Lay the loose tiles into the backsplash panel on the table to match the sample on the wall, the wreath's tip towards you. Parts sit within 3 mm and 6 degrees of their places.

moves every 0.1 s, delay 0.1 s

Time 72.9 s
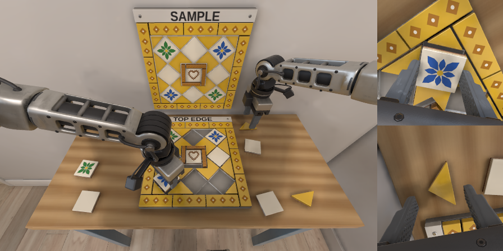C549 R557614354500600499505499400062e590536295 L482614297500600500430500571054e412539297 E499549

hold
hold
R501506500501500500489 L500503500
R501513500 L500507500
R501515499 L500508500
R500512500 L500506500
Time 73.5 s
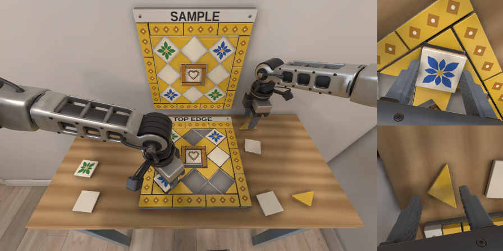C549 R557618354500600500505500400051e590538295 L482616297500600500429500571054e413541297 E499549

R500509500 L500504499
R500506500 L500503499
hold
hold
R500500500
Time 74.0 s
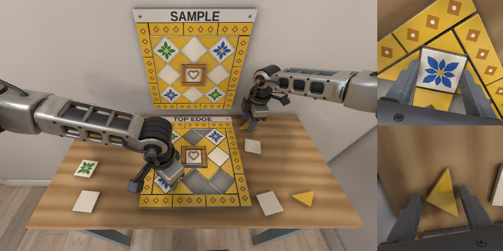C549 R557621354500600500505500400051e589540295 L482618297500600500429500571054e413542297 E499549

hold
R500500500500500500460 L500500500500500500514
R500500500500500500460
R500500500500500500460
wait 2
R500500500500500500490
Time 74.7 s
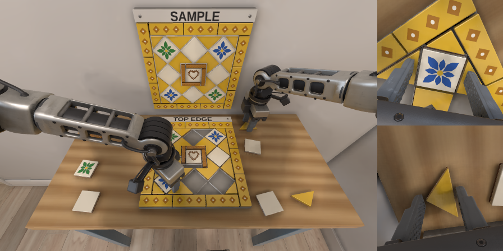C549 R557621354500600500505500400036e589540295 L482618297500600500429500571068e413542297 E499549

R500498500500500500490 L500499500
R499490498500500500490e502491501 L499493500500501500500
R496480495 L495487499500502500500
R489478484 L486486497500506500500
R480481472499501500500 L475488494500511500500
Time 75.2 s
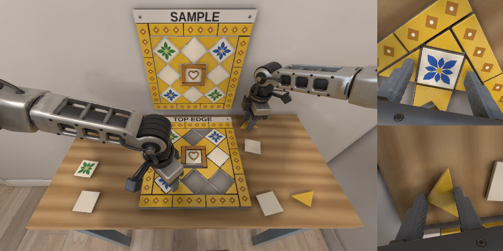C549 R556616353500600501505501400036e592535294 L480614297500600500431500573068e410539296 E499549

R472487461 L464492491500516500500
R467492453500501500500 L457496489500519500500
R465496449500501500500 L455498489500521500500
R465499449499502500500 L454499489500521500500
R464500449 L454500489500520500500
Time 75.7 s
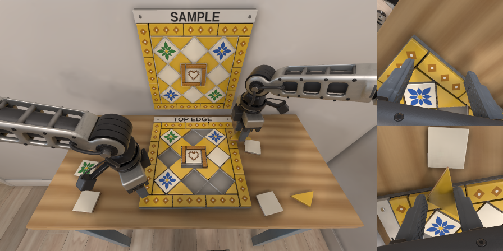C549 R539611329500600501503501400036e596532292 L459611292500600500459500591068e388533281 E499549

R463501448499501500500e488500508 L454501489500520500500e466488458
R464501448500501500500 L454501489500521501500e471490456
R466501451500502500500 L456502489500521501500
R470504456 L461504490499518501500
R475506464 L468506492499515500500
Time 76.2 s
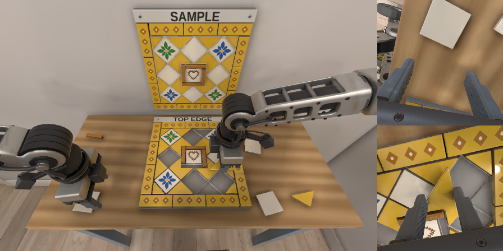C549 R520611302500600501501501400036e587534297 L434612286500600500496500600068e373529256 E499549

R482506475 L477507495500511500500
R489505485 L486507497500506501500
R496503494 L494504499500503501500
L498501500500501500500
R500500500 L500500500
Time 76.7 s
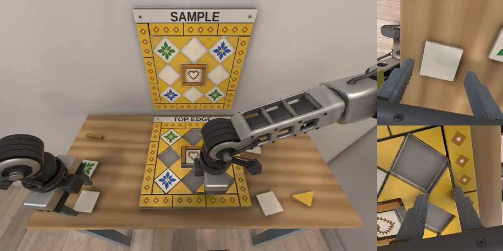C549 R513614292500600500500500400036e581537299 L425615284500600500510500599068e370530249 E499549

R500500500500501500500
hold
hold
R500504500 L500507500
R500508500 L501513500
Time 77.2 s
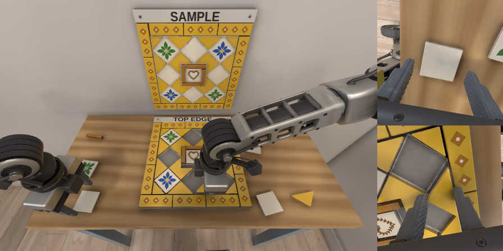C549 R513614292500600500499500400036e581537299 L426615284500600500510500600068e370530249 E499549

R500508501 L500514500
R500506501 L500512500
R500505500 L500509500
L500505501
R500501500 L500502500
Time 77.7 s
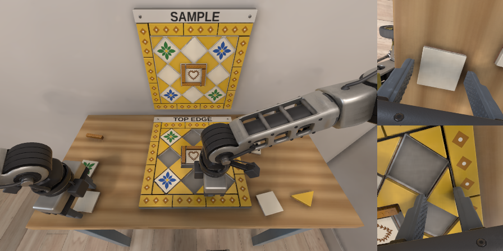C549 R513618292500600500499500400036e581539299 L426621284500600500510500600068e371532252 E499549

hold
hold
hold
R500500500500500500532 L500500500500500500460
L500500500500500500460
L500500500500500500460
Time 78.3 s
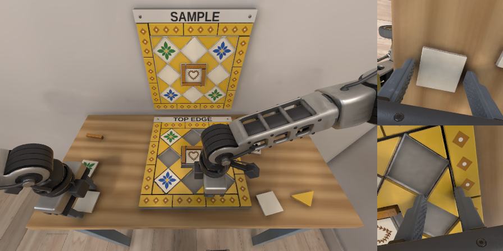C549 R513618292500600500499500400068e581539299 L426622284500600500510500600054e371532252 E499549

L500500500500500500490
R501497500 L501494501500500500490
R502490499 L503485502500501500490
R508486498500499500500 L511479507500504500500
R518486496500497500500 L523479515500508500500
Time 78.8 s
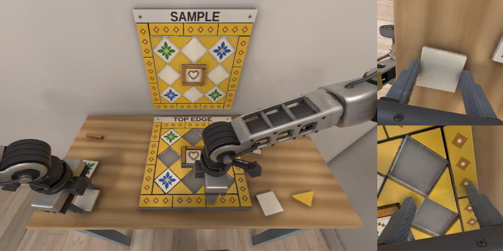C549 R514614292500600500500500400068e583537299 L428616286500600500512500599054e371530253 E499549

R528490494500496500500 L537484523500513500500
R536494491500494500500 L549490529500517500500
R541497490500493500500e540489476 L555494533500519500500
R542499490499493500500e539489472 L556498534500520500500
R541500490500493500500 L556500534500520500500
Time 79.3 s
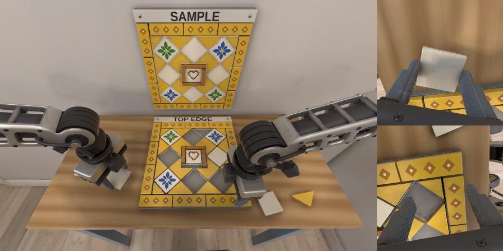C549 R534611287500600500511500401068e602532287 L453611301499600500542501591054e389530282 E499549

R542501490500494500500 L556501534501520499500
R539503491500494500500 L552502531501518499500
R533506492500495499500 L544504527501516500500
R525507493500496499500 L533506521500512500500
R516507496 L521507513500507499500
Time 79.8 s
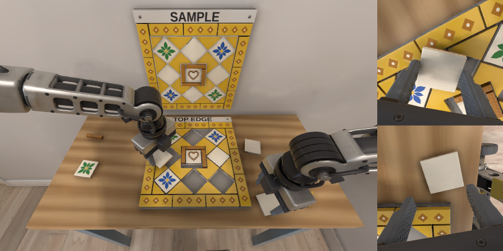C549 R553613282500600501521501402068e618530268 L479613316499600499568501573054e414533298 E499549

R508505498499499500500 L511505507501504499500
R503502499
L500500501
R500500500
hold
R500504501 L499502500
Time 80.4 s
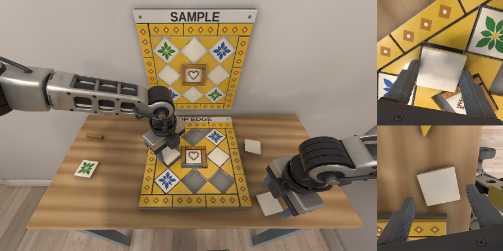C549 R555615282500600500522500402068e619531265 L482614318500600500571500570054e417534299 E499549

R501510500 L500505500
R501514500 L500508500
R500514500e498509502 L500507499
R500511500e499509500 L500505500
R500507500 L500503500
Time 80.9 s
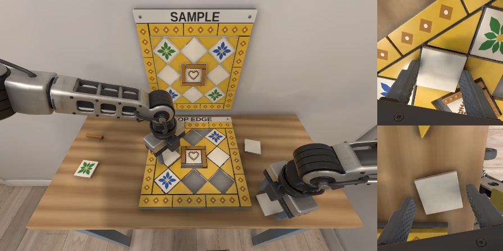C549 R555621282500600500522500402068e618534266 L482617318500600500571500571054e417536299 E499549

L500502500
R500501500
hold
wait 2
R500500500500500500460 L500500500500500500510
R500500500500500500460 L500500500500500500508
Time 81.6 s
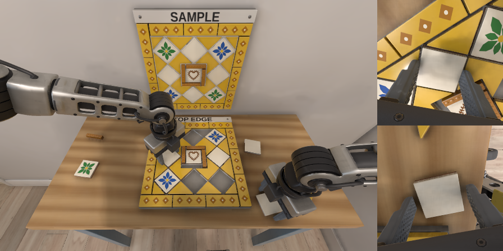C549 R555622282500600500522500402068e618535266 L482618318500600500571500571054e418537299 E499549

R500500500500500500460
R500500500500500500490
R499494500500499500490 L499496500
R498485501500499500490 L497490501
R492479503501498500500 L488486504500497500500
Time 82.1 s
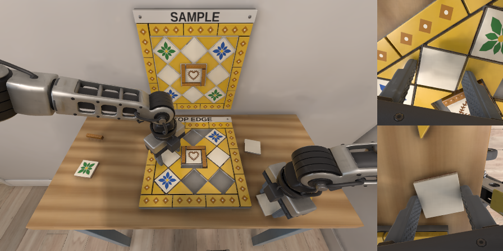C549 R555620282500600500523500403054e619534266 L482617318500600500571500570062e417535299 E499549

R482479505500495500500 L475487508500494500500
R471483508500491499500 L461490513499491500500
R462489511500488500500 L448494518499488500500
R458495513500487500500e464500543 L442497519500486500500
R457498512500487500500e458500541 L441499519500485500500
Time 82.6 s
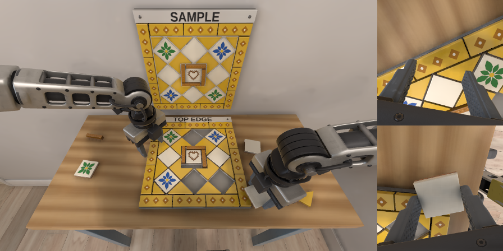C549 R541611286500600500537500407054e606533283 L462611325500600500559500581062e400532291 E499549

R457499512500487500500e458502535 L441500519500486500500
R457500512500487501500e459502529 L441500519500486500500
R457501512500488501500 L441500519500486501500
R457501513500488501500 L441501520500486501500
R460502512500488500500 L445504518500487500500
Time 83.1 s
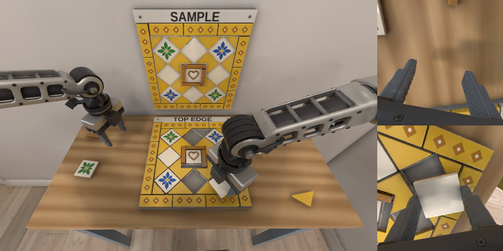C549 R517611293500600500558500419054e583534299 L430611336500600500535500594062e388531281 E499549

R466504510501489500500 L453506515500489500500
R475506507501492500500 L465506512500491501500
R484506504500495501500 L478506508501494501500
R492504502 L489505504
R497502501 L496503501500499500500
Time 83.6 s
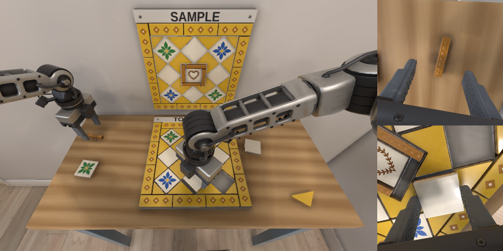C549 R503614297500600500570500429054e571536303 L410614342500600500519500598062e387534279 E499549

hold
hold
hold
R501503500 L500505500500500500463e502500503
R501507500 L501511500e503501503
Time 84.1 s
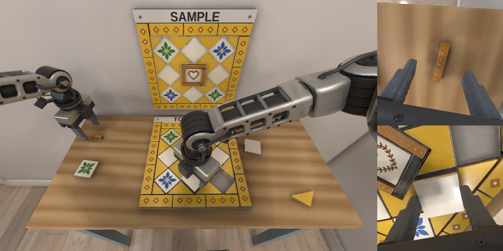C549 R502614297500600500570500429054e571537303 L410615342500600500518500598062e387534279 E499549

R500508501 L501512500
R500507500 L500511500
R500505500 L500508500
R500502500 L500504500
L500501500
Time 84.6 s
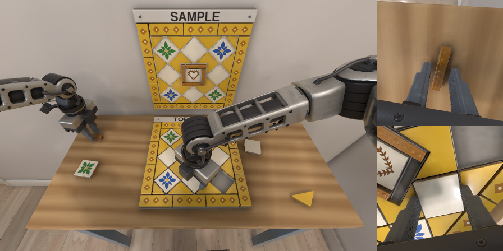C549 R502618298500600500570500429054e571539302 L410620342500600500518500598025e388535280 E499549

R500500500
hold
hold
R500500500500500500510 L500500500500500500475
R500500500500500500508
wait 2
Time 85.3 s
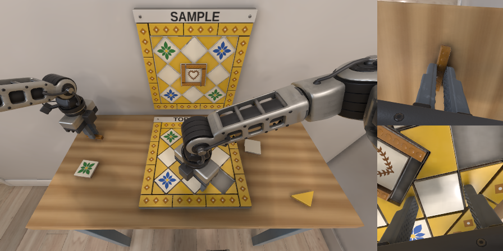C549 R502618298500600500570500429062e571539302 L410620342500600500518500598011e388535280 E499549

R501499500 L500499500
R502493499 L502491500
R506487499500501500500 L507482498
R517486497500504500500 L520480493500499500500
R530488495500507500500 L534483488500498500500
R543492493500509500500 L549488483500497500500
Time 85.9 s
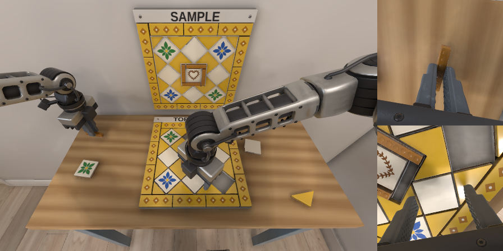C549 R508613296500600500567500426062e579535300 L416614340500600500517500599011e387532280 E499549

R551496492500511500500e550490478 L559493479500497500500
R554498491500512500500e550490472 L563497478500497500500
R555499491500512499500 L563499478500496500500e520498519
R555500491499512499500 L563500478499496500500e527499523
R555500491499512500500 L563500478500496500500e530502523
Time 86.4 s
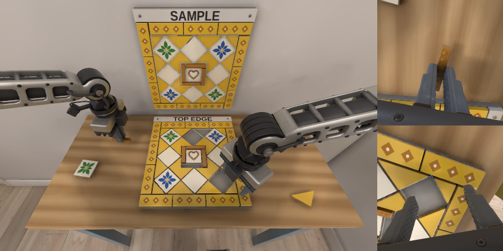C549 R536611292500600500550500413062e606530283 L448611329500600500511500599011e397531288 E499549

R555501490500512500500 L563501477500496499500e534503523
R555501490500512499500 L562500478500496499500e538505522
R555500491500513499500 L562500478500496500500e544508521
R554502492500512500500 L562501479500496500500e548507519
R548505492500510500500 L554503481500497500500
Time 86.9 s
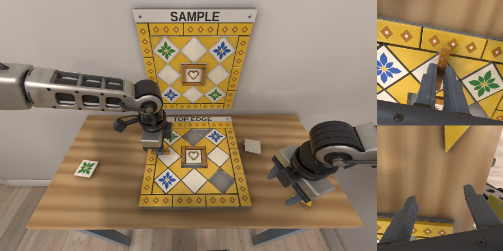C549 R566611286500600500529500404062e625529249 L483611316499600500504500600011e419534300 E499549

R539507493500509499500 L545503485500498499500
R527507495500506499500 L530504490500498499500
R516506498500504499500 L518504493
R507503500 L508502497
R502501500
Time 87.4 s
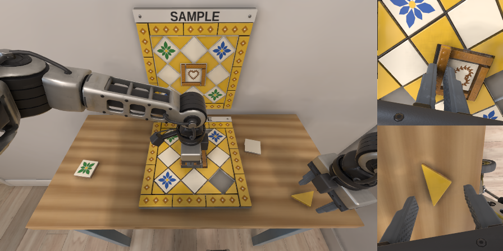C549 R582614284500600500517500401062e627530236 L501613309500600500500500600011e432536303 E499549

hold
hold
R501507500500500500489 L500504500
R501514501 L500509500
R501515501 L500510500
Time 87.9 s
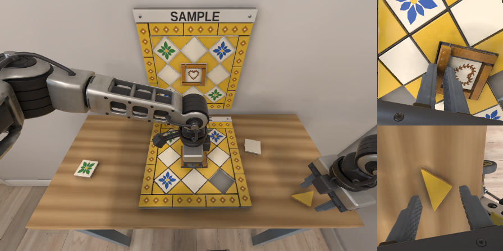C549 R582617284500600500517500401051e627530237 L501615309500600500501500600011e433537303 E499549

R501512500 L500508500
R500508500 L500505500
R500505500 L500503500
hold
hold
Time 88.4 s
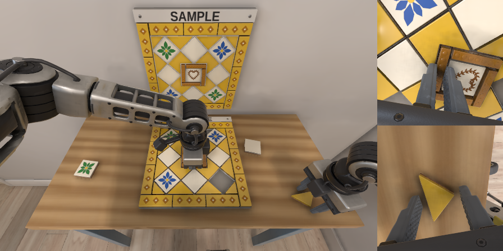C549 R583621284500600500517500401051e627530240 L501617309500600500501500600011e433539303 E499549

R500500500
hold
R500500500500500500460 L500500500500500500540
R500500500500500500460 L500500500500500500540
R500500500500500500460 L500500500500500500540
R500500500500500500490
R500500500500500500490
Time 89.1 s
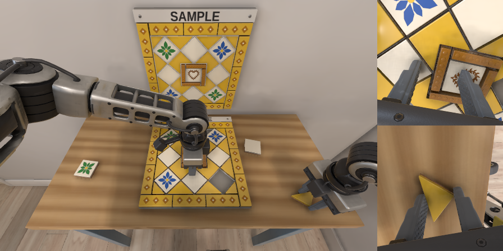C549 R583621284500600500517500401036e627530240 L501617309500600500501500600068e433539302 E499549

R500500500500500500490
R500498500 L499499500
R498490501 L498494500
R495481504 L494488500
R485478513500501500500 L482487500500501500500
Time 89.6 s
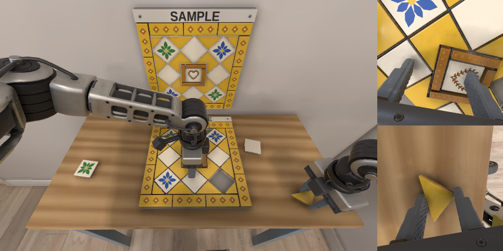C549 R582617285500600501517501401036e627530239 L500615309500600500501500600068e431537303 E499549

R474481523499502500500 L468489500
R462487532499503500500 L454492500500502500500
R455492538500503500500 L445495500500503500500
R451496540501503500500 L441498500499503500500
R451499541501503500500 L441500499499503500500e451491474
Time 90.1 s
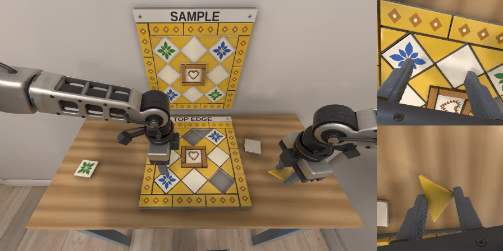C549 R561611302500600500511500401036e618529267 L475611310500600500505500600068e408533295 E499549

R452500541500503501500 L441500499500503500500e454490470
R452500541500503501500 L441500499500503501500
R451500541501503500500 L441500499500503501500
R451500541501503500500 L441501500500503500500
R451500541501504500500 L441501500500503500500
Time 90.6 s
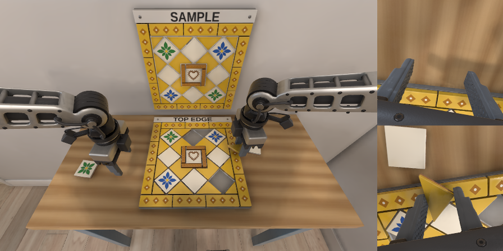C549 R535611325500600500505500400036e595532293 L442611309501600500511500599068e384529276 E499549

R453501540500504500500 L442502499
R459504535 L449504500500502501500
R466506529501502501500 L458507500500502501500
R477506520 L472507500
R487505513 L483506500500501500500
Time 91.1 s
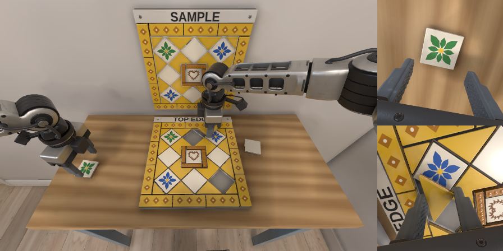C549 R514613342500600499500499400036e571537303 L417614309500600500514500599068e374529260 E499549

R495504506501500500500 L492504500
hold
hold
hold
hold
hold
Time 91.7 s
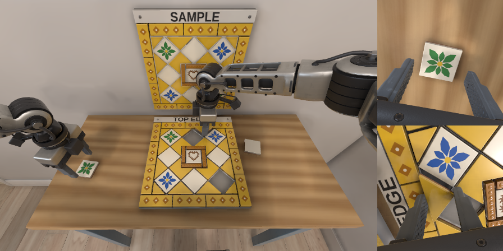C549 R513614343500600500500500400036e569537303 L415615309500600500515500599068e373530259 E499549

R501503501 L501506500
R502507501500501500500 L501513500e503501507
R501508500 L501515500
R500507500 L500512500
R500505500 L500508499
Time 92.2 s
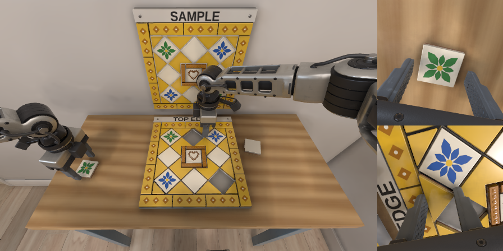C549 R513617344500600500499500400036e568539303 L416620309500600500515500599068e375530261 E499549

R500503500 L500505500
hold
L500501500
hold
hold
R500500500500500500532 L500500500500500500460
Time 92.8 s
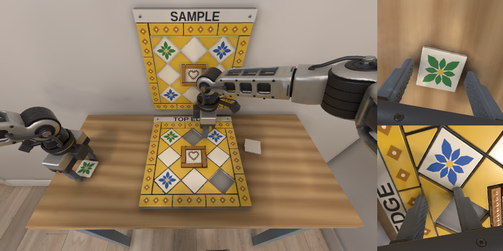C549 R513618344500600500499500400036e568539303 L416621309500600500515500599068e375531261 E499549

L500500500500500500460
L500500500500500500460
L500500500500500500490
R500499500 L500498500500500500490
R501493500 L502490500500501500490
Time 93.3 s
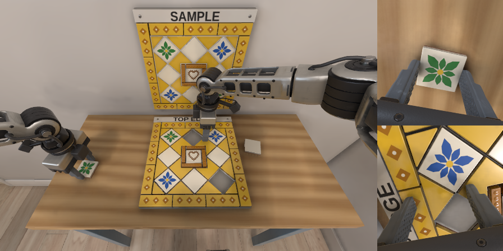C549 R513618344500600500499500400068e568539303 L416621309500600500515500599054e375531261 E499549

R503487499 L507481499
R508486497500501500500 L520478498500503500500
R514488495500503500500 L535481497499506500500
R520492494500504500500 L550486495499509500500
R524495493500504500500 L560492494500510500500e523496539
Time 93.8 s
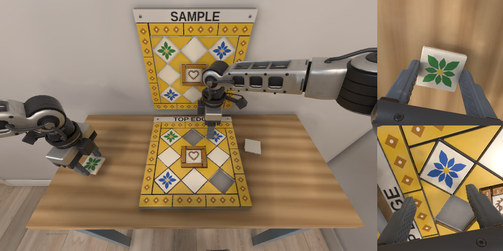C549 R519611342500600501495501400068e576535302 L430612308500600500523500597054e378529267 E499549

R525498492499504500500 L564497493500511500500
R526499492499504500500 L565499493500511500500
R526500492500504500500 L565500493500511500500
R525500492500504500500 L565500493500511500500
R525501491500504500500 L564500494500511499500
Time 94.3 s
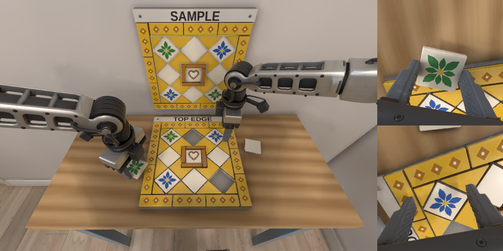C549 R533611337500600500488500401068e589534296 L466611304499600500543500590054e400531291 E499549

R526500492500504500500e520494489 L564500493500511499500e554505530
R526500492500504500500 L565500493500511499500e560503526
R525500492500504500500 L565499493500511500500e562505520
R525502491499504500500 L565500493500511500500
R525502492499504500500 L563501493500511499500
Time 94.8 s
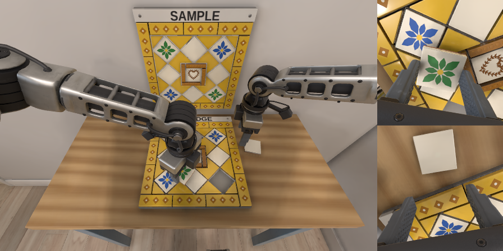C549 R547611333500600500480500402068e600532289 L501611300499600500561501579054e433534303 E499549

R522505493500503499500 L555504494501510499500
R518506495500503499500 L546506496501508499500
R512507496 L532506498500506499500
R507506497500501500500 L518505498
R503503499 L507503499500501500500
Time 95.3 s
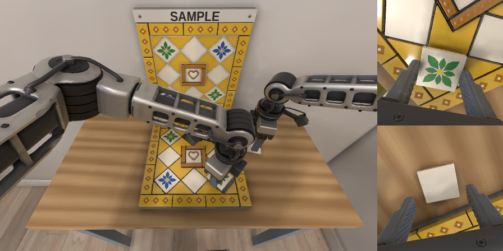C549 R555614330500600500476500403068e604533285 L522613297500600500570500571054e452538303 E499549

R501501500 L502501500
hold
hold
R500507500 L500503500
R501513500 L500507500
R501515500 L500508500
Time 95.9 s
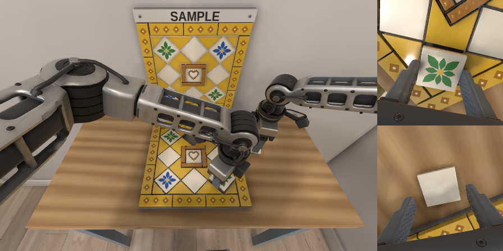C549 R556616330500600500476500403068e605534284 L523615297500600500571500571054e455539302 E499549

R501512500 L500506500
R500509500 L500504500
R500506500 L500503500
hold
hold
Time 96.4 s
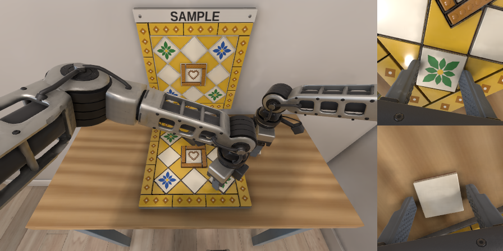C549 R556622330500600500476500403068e604536285 L523618297500600500571500571054e455541302 E499549

hold
R500500501500500500460 L500500500500500500526
R500500501500500500460
R500500500500500500460
R500500500500500500490
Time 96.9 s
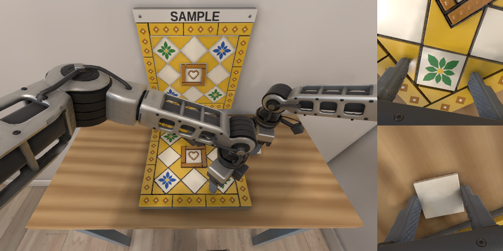C549 R556622330500600500476500403054e604536285 L523618297500600500571500571080e455541302 E499549

R499494500500500500490 L499496500
R498484500500501500490 L497490500
R493478501500502500500 L488485502
R484479502500505500500 L474484505
R475484504500507500500 L459485508
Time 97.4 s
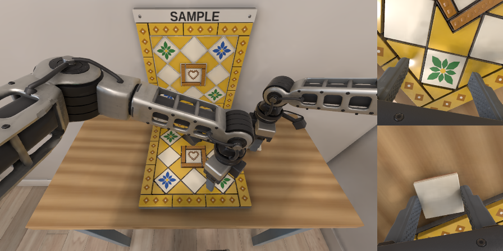C549 R553614330500600500472500404054e603533286 L517612298500600500571500571080e448537303 E499549

R467489505500509500500 L447488509
R464494505500510500500e475499519 L440490510
R463498506500511500500e473499519 L439492510500500500500
R463500506500511501500 L439493510
R463500505500511501500 L439494510
